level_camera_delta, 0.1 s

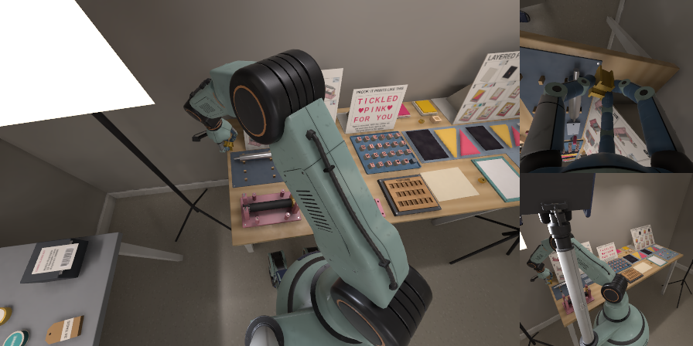R -135 614 480, 15 96 22, 12 -24 96, 19, tips 0 -26 148, 10 8 147, -11 8 147. Base. Camera 694, 0 88 48, 100 0 0

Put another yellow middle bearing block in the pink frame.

R517479452496526506485t500517493i497490496m503490496 B500500500
